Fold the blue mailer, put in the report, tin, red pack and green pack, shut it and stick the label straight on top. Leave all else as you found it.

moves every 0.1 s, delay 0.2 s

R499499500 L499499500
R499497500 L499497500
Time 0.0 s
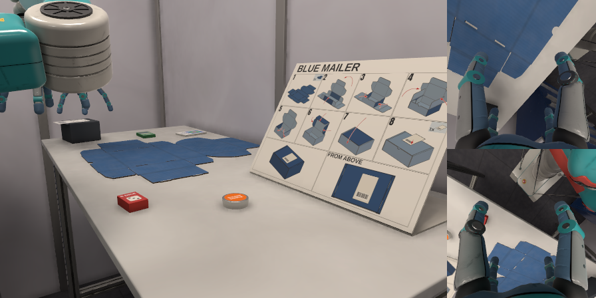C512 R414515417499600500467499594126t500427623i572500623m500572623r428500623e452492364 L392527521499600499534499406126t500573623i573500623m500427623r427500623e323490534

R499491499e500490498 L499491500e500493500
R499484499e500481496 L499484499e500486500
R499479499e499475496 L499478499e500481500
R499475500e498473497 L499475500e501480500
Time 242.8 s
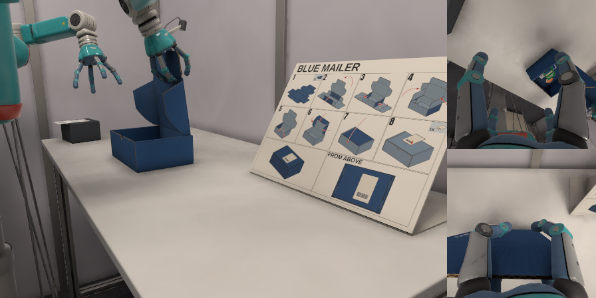C512 R467503497545585528487537408046t500470623i530500623m500530623r470500623e471452416 L395508547524594474580496560126t500573623i573500623m500427623r428500623e311467577

R497500498509501486500
R497501498509501486500
R497501498508500486500i499500501m500498501
R497501498508500486500r502500501
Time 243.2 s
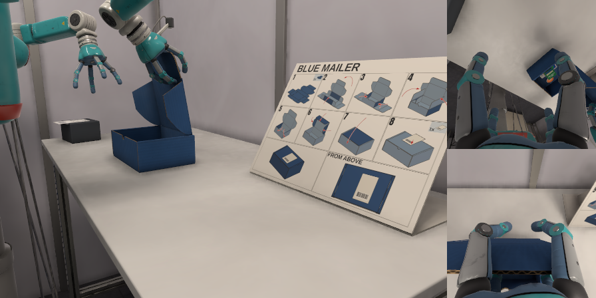C512 R466503497561569539496551414047t500470623i530500623m500531623r469500623e471453416 L395508547524594474580496560126t500573623i573500623m500427623r428500623e311467577

R497501498509500486500r503500500
R497502498509500486500i499500500e496503509
R497502498508500488500m500497499e493495512
R497502498507500489500r503500500e492491513
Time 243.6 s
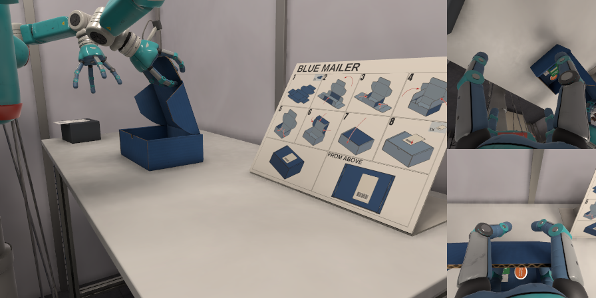C512 R465503496572553545506560420048t500470623i530500624m500531624r469500624e471455418 L394508547524594474580496560126t500573623i573500623m500427623r428500623e311467577

R497502498506500491500m500496499e491493514
R499503498505501492500m500496499r503500500e492497513
R501504500503501495500t500493500i506500499m500504499r496500499
R505505503t500492500i507500499m500506499r494500499e496498506
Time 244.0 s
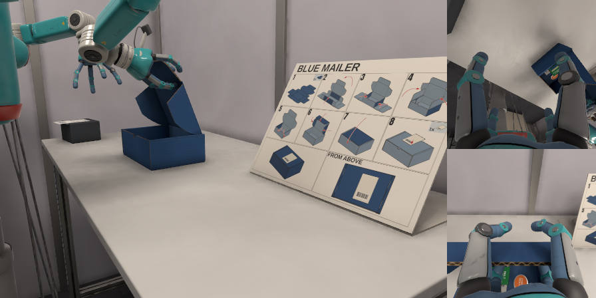C512 R464504496578536550516566427047t500470623i530500624m500530624r470500624e468451423 L394508547524594474580496560126t500573623i573500623m500427623r428500623e311467577

R506506503499500500500t500492499i508500499m500508499r492500499e496493504
R503508502499500501500t500489499i511500499m500510500r489500500e496497505
R501510500t500490499i509500499m500509500e497500505
R500507499t500486499i514500499m500512500r488500500e496499506
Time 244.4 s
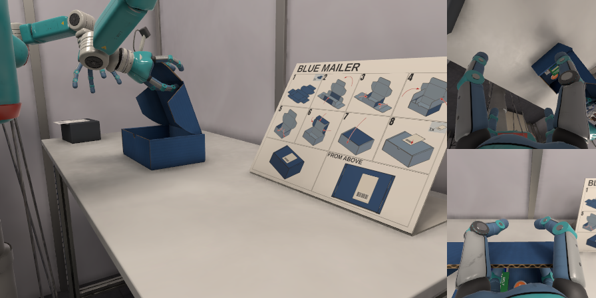C512 R465504496580531551519567429059t500462623i537500623m500534623r465500623e466449425 L394508547524594474580496560126t500573623i573500623m500427623r428500623e311467577

R500507498e495498506
R500507499t500486499i515500499m500512500r488500500e495497506
R500507499t500491500i510500500r492500500e495498506
R500508499t500486499i515500499m500513500r488500500e496500506
